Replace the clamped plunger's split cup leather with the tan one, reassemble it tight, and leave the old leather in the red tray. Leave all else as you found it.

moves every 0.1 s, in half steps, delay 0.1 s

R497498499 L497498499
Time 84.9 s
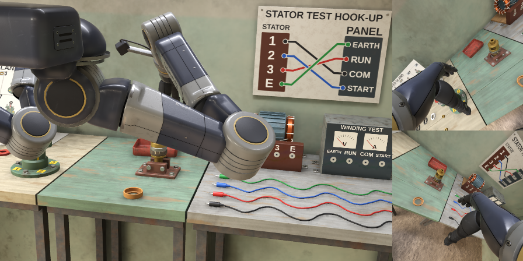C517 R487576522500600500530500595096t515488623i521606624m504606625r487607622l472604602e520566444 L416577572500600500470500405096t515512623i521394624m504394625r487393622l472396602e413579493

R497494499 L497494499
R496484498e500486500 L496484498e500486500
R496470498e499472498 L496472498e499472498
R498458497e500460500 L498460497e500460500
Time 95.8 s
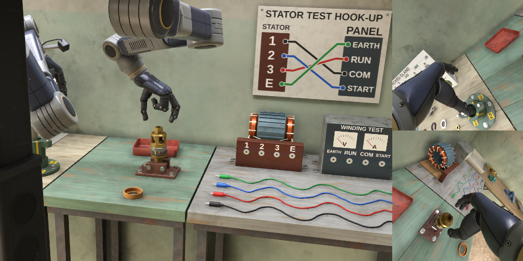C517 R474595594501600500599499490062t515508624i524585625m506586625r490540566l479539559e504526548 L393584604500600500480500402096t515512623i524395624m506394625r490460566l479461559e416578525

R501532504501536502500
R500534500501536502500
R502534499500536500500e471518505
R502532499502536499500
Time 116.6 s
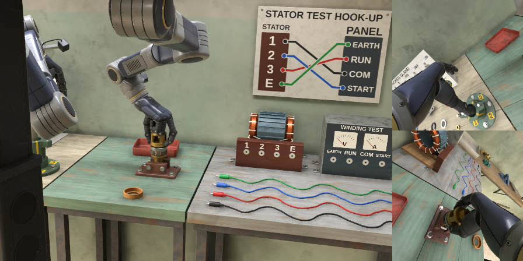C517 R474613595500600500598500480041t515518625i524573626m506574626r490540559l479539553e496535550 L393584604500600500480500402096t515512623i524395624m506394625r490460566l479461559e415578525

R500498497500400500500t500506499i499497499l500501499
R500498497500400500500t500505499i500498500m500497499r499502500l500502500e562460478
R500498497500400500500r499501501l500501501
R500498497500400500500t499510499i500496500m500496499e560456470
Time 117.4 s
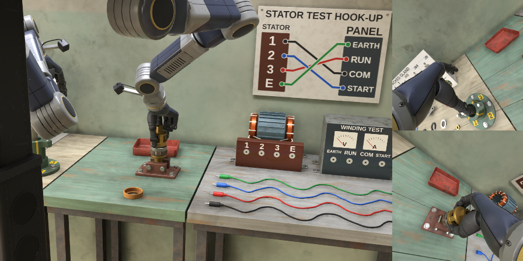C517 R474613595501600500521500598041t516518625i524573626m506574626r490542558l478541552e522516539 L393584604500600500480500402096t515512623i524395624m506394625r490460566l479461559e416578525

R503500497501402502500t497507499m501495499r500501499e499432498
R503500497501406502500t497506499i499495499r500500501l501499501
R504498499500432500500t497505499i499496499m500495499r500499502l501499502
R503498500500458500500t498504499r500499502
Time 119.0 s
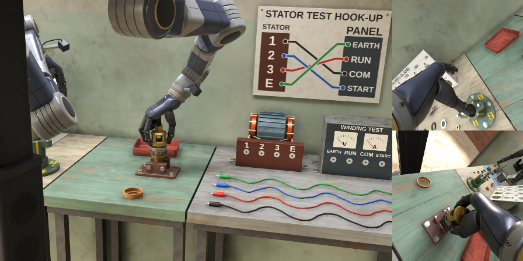C517 R474613594500600500407500463042t515518624i524574626m506575626r490542558l479541552e515521543 L393584604500600500480500402096t515512623i524395624m506394625r490460566l479461559e415578525

R501500502502414499500t500512498i499491498m500490497r499500500l500500501
R500500500500452500500t501516497i499489498m500489497r499501498l500501498
Rt501516497m500489497
Rr500501498
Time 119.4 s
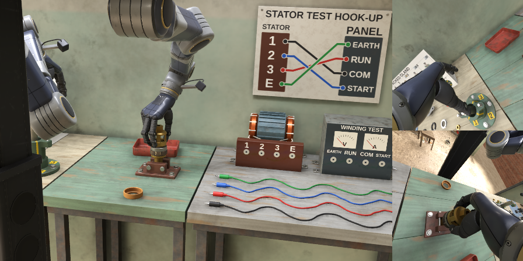C517 R474613594499600500437499423040t515518624i524573625m506574625r490542558l478541553e496528551 L393585604500600500480500402096t515512623i524395624m506394625r490460566l479461559e415578525

Rt501515498i498491499r500501498l500500499
Rt501510498i499494499m500493498r500500499
R501498502502502499500t500502500i500499500m500498500r500500501
R501498502502508499500t500499500i500501500m500501500l500500501
R501498502502518499500t500498500i500502500m500502500r500500501
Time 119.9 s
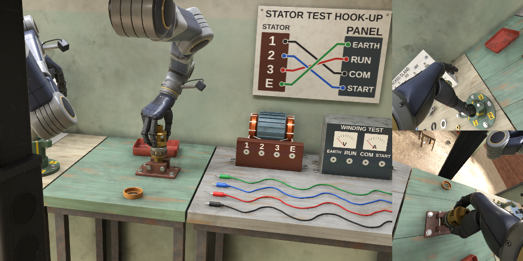C517 R474613594500600500437499422041t514518624i524573626m506575625r490542557l478542551e496528551 L393584604500600500480500402096t515512623i524395624m506394625r490460566l479461559e415578525

R500498500502536499500t500496500i500503500m500503500
R498500501503566500500t500494500i500506500m500504500r500499501
R497498500501592502500t501493500i499510499m500509499r500500502l501498503
R499496498501602502500m500507499r500497504l500499502
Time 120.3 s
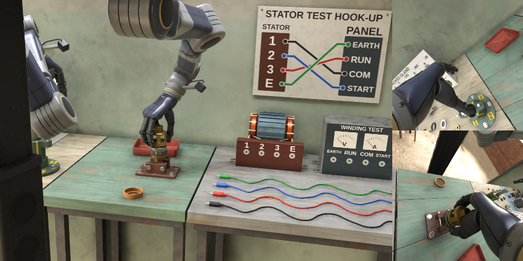C517 R474613595501600500417501444049t514514624i525578626m506579626r490542558l478542552e506525548 L393585604500600500480500402096t515512623i524395624m506394625r490460566l479461559e415578525

R499496498501604502500i499504500m500504500r500497504l501497504
R496496498501604502500r500498504l501498503
R494496499501602502500t500499500l501499503e545450464
R497498500501602502500r500500502
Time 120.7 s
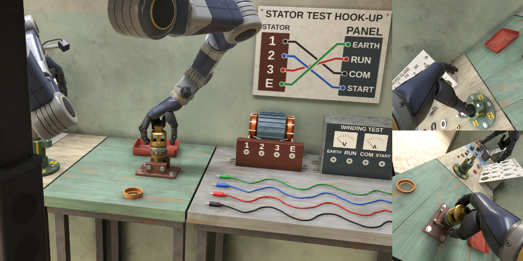C517 R474613595501600500402501518061t515509624i523585625m506586625r490539563l479538556e525517536 L393584604500600500480500402096t515512623i524395624m506394625r490460566l479461559e415578525

R497498500501594502500r500500502l500500502
R497498500503566500500
R497498500502540499500r500501501l500500501
R499498498500530500500r500501501l500501501
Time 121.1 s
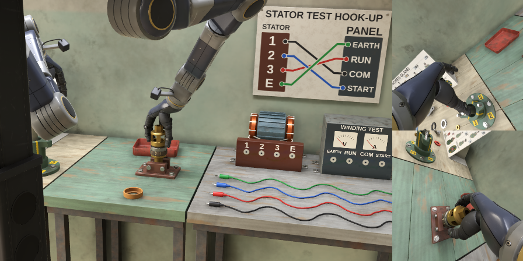C517 R474613595500600500434500575061t515509624i523585626m506585625r490539565l479538559e524504536 L393584604500600500480500402096t515512623i524395624m506394625r490460566l479461559e415578525

R499498498501530502500
R497498500503530500500e482488512
R497498500502528499500e492500506
R500500497499540498500e491502508
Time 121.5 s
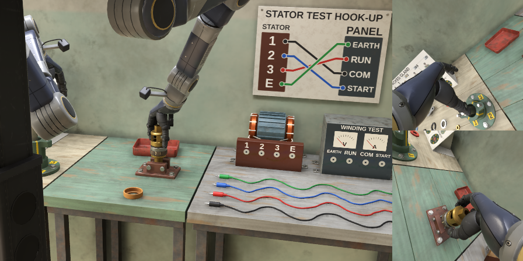C517 R474613595499600501453499588061t515509624i523585626m506585625r490540566l478539560e519499539 L393584604500600500480500402096t515512623i524395624m506394625r490460566l479461559e415578525

R499500498500570500500e499524506
R497500500501592502500e514564499
R499502496500600500500e522602490
R500500497500602500500e501602502
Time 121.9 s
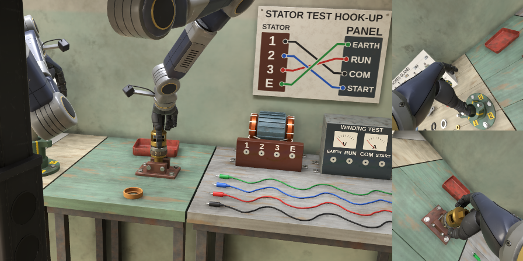C517 R474613595500600501510499599061t515509624i523585626m506585626r490540566l478539560e522512539 L393585604500600500480500402096t515512623i524395624m506394625r490460566l479461559e415578526

R500498497498602501500
R497498500500602500500e441558535
R497500500502602499500
R498500501502602499500e431544532
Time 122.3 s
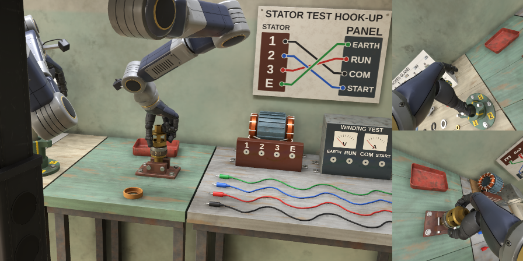C517 R474613594499600500571501571061t515509624i523585626m506585626r490540566l478539560e515523543 L393584604500600500480500402096t515512623i524395624m506394625r490460566l479461559e415578525

R498500501500604500500e427536530
R498498501500604500500e430526525
R500498500502602499500
R500498500502600499500
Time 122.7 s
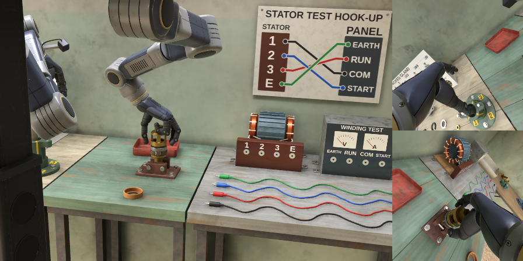C517 R474613595499600500600501499061t515509624i523585626m506585626r490540566l478539560e501531549 L393584604500600500480500402096t515512623i524395624m506394625r490460566l479461559e415578525

R500500497500600500500e442522511
R500500497500584500500
R500498497500544500500
R502498496500512500500
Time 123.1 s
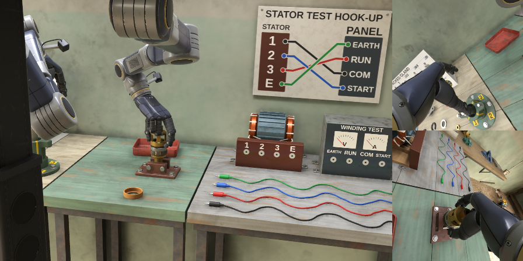C517 R474613595500600500574500433061t515509624i523585626m506585626r490540566l478539560e489537551 L393584604500600500480500402096t515512623i524395624m506394625r490460566l479461559e415578525

hold
hold
Rt500505500i500496500m500495500
hold
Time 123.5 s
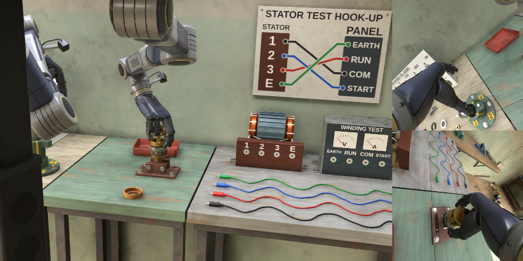C517 R474613594500600500570500429061t515509624i523585626m506585626r490540566l478539560e488537551 L393584604500600500480500402096t515512623i524395624m506394625r490460566l479461559e415578525

Rt500505500i500496500m500495500
Rt500504500i500495500m500495500
Rt500504500i500495500m500495500
Rt500504500i500495500m500495500
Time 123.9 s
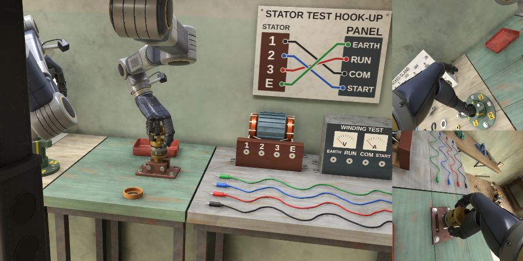C517 R474613595500600500570500429051t515514624i523580626m506579626r490540566l478539560e488537551 L393584604500600500480500402096t515512623i524395624m506394625r490460566l479461559e415578525

Rt500504500i500495500m500495500
Rt500499500i500494500m500495500
Rt500499500i500499500m500499500
Rt501511498i500495499m500495498r500500499l501500499
Rt502525494i499490497m500490496r500500497l501500497
Rt503535490i498483496m500483494
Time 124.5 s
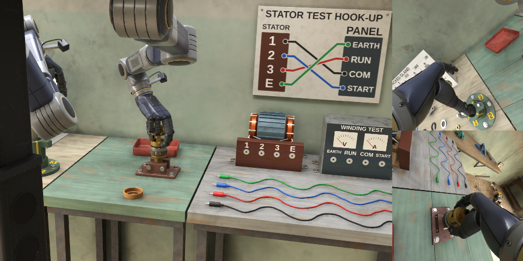C517 R474613594500600500570500429043t515516624i524574626m506574626r490540566l479539560e488537551 L393584604500600500480500402096t515512623i524395624m506394625r490460566l479461559e415578525

R499498498500494500500i498483496r500500497
R502494499500478500500i498482495m500482494r500500497l501500498
R502492499500456500500l501500498
R502492499502428499500r500500497l500500498e536480497
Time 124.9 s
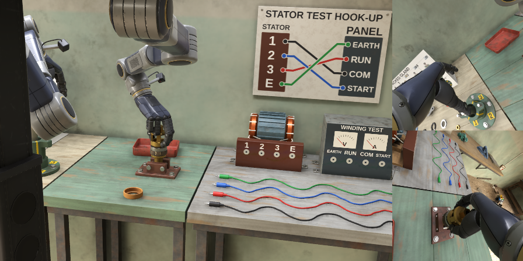C517 R474613595500600500576500434040t516519624i524574625m506574625r490540562l479539556e489537551 L393585604500600500480500402096t515512623i524395624m506394625r490460566l479461559e415578525

R500494500502408499500t502533490i498482496r500500497l500500498e549468494
R502494499500400500500
R502494499500400500500r500501497l500501498
R502494499502400499500e559458484
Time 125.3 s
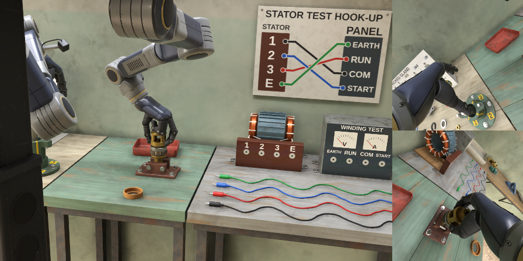C517 R474613595500600500600500494039t515518624i524573625m506573625r490540559l479539554e500532549 L393585604500600500480500402096t515512623i524395624m506394625r490460566l479461559e415578525

R502494499502400499500
R502494499499400498500r500501499l500501499e563454473
R502494499500400500500
R502494499500400500500e560454462
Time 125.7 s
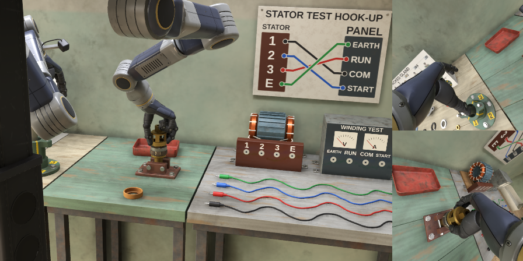C517 R474613595500600500569500573039t516518624i524573625m506572625r490541557l478541552e517521542 L393585604500600500480500402096t515512623i524395624m506394625r490460566l479461559e415578526

R502494499500400500500m500484494r499501499l500501499
R502496499501400502500
R502496499501400502500e527448473
R502496499501402502500 Le505498503
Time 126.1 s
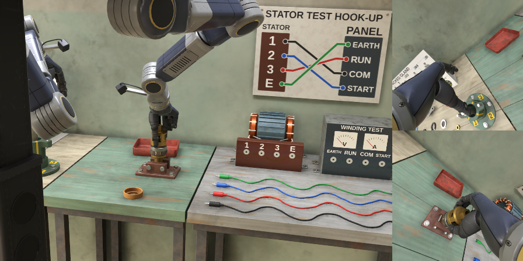C517 R474613595500600499507501600039t516518624i524573625m506573625r490542556l478542551e525514536 L393585604500600500480500402096t515512623i524395624m506394625r490460566l479461559e415578525

R502494499501414502500
R502494499501438502500
R501494502501460502500e469472519
R501494502500468500500e489496509
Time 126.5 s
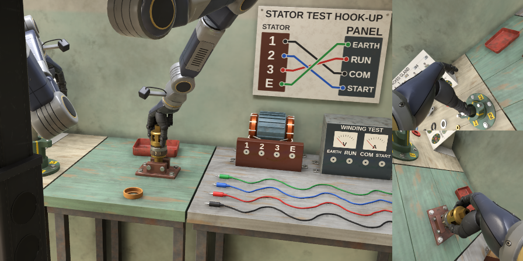C517 R474613594500600500446500584039t516519624i524573626m506573625r490542556l478542551e521500538 L393585604500600500480500402096t515512623i524395624m506394625r490460566l479461559e416578525

R503496500500470500500
R503496500500470500500
R503496500500466500500
R500494500501442502500e506530501
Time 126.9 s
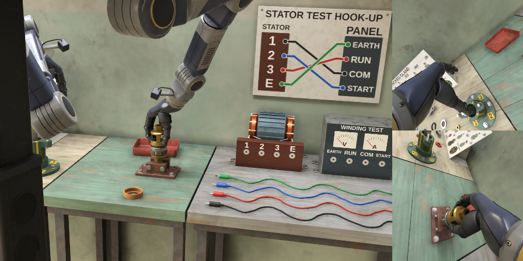C517 R474613594500600500427500569039t516520624i524574626m506574625r490542556l478542551e520500539 L393585604500600500480500402096t515512623i524395624m506394625r490460566l479461559e415577525

R498494501501416502500e510558500
R498494501500402500500e502580506
R500496500502400499500e483588514
R501496502500400500500e451578529
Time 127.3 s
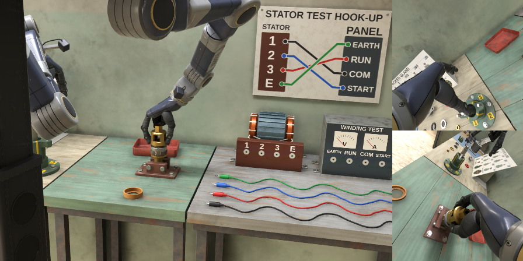C517 R474613594500600500401500516039t516519624i524573626m506574625r490542556l478542551e521512539 L394584604500600500480500402096t515512623i524395624m506394625r490460566l479461559e416578526

R503496500499400498500
R503498500499400498500
R500496500500404500500
R500492500500434500500
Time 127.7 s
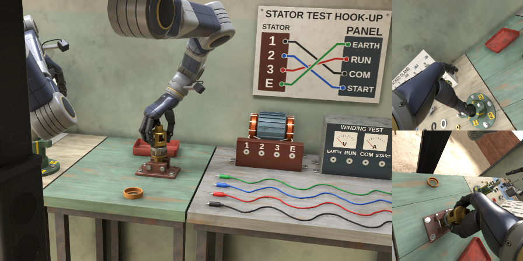C517 R474613594500600500418500443039t515520624i524574626m506574625r490542556l478542551e506525548 L393584604500600500480500402096t515512623i524395624m506394625r490460566l479461559e415578525

R500488500502468499500
R500490500502488499500
R497494497
hold
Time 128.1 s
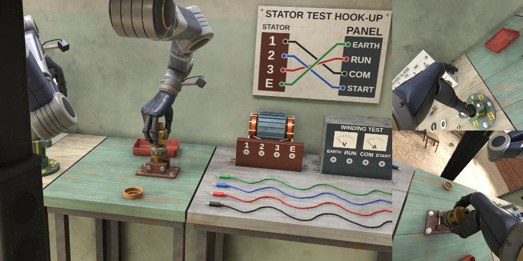C517 R474611595500600500441500419039t515519624i524573626m506574625r490542556l478542551e495527552 L393585604500600500480500402096t515512623i524395624m506394625r490460566l479461559e415578525

hold
hold
hold
Re503516495
Re508526491
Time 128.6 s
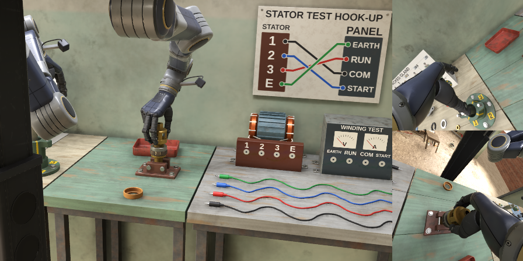C517 R474611595500600500441500419039t515519624i524573626m506574625r490542556l478542551e495527552 L393584604500600500480500402096t515512623i524395624m506394625r490460566l479461559e415578525

Re507524492
Re502522493
Re501522494
Re499522493
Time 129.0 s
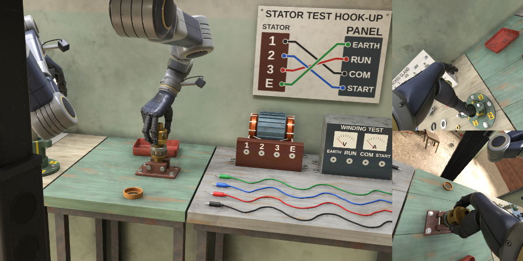C517 R474611595500600500441500419039t515519624i524573626m506574625r490542556l478542551e498533549 L393584604500600500480500402096t515512623i524395624m506394625r490460566l479461559e415578525

Re498524494
Re495522494
Re493522495
Re492520496
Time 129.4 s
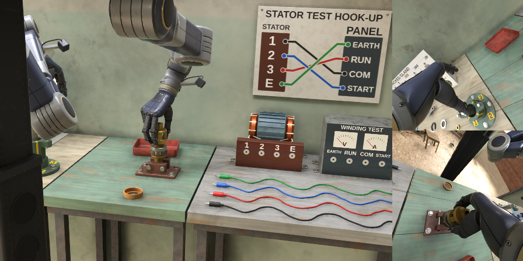C517 R474611595500600500441500419039t515519624i524573626m506574625r490542556l478542551e498537548 L393584604500600500480500402096t515512623i524395624m506394625r490460566l479461559e415578525

Re491520495
Re489520496
R497492497500508500500 Lt500493501i500510501m500508500
R499480496500526500500e526516482 Lt500488501i500515501m500512500
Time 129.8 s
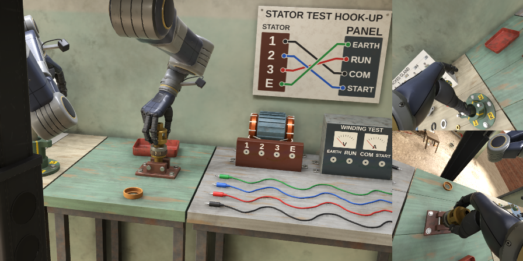C517 R474611595500600500441500420039t515519624i524573626m506574625r490542556l478542551e497542547 L393584604500600500480500402096t515512623i524395624m506394625r490460566l479461559e415578525

R500466497500548500500 Lt500488501i500514500m500512500
R500454497502566499500 Lt500488500i500504500m500512500
R503448495502578499500 Lt500494500i500503500m500505500
R510446490501586502500 Lt500495500i500502500m500505500
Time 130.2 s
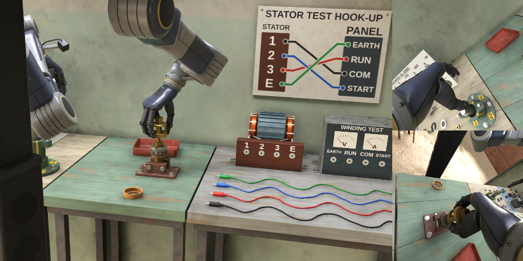C517 R474605595501600500417501444039t515519624i524573626m506574625r490542556l478542551e507547539 L393585604500600500480500402075t515499624i524410625m506408625r490460566l479461559e415578525

R524452478500586503500 Lt500493500i500507500r500500499
R549464458498580501500 Lt500499500i500501500r499500500
R566474445500574500500 L506500498500502500500
R573482441501568502500t503533490i497481495r500501500e525550385 L522502495500506500500
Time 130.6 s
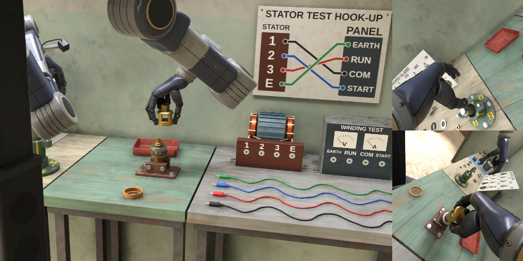C517 R483595589501600500401501512039t515519624i524573626m506574625r490542556l478542551e524559512 L393585604500600500480500402064t515492624i524414625m506412625r490460566l479461559e415578525

R575484440501566502500e508548391 L539504491500510500500
R578484440500564500500e497540400 L555508492500514500500r501500500
R576484441497562500500 L569510490500518500500
R572486442497562500500e470536421 L584512489500522500500e501496463
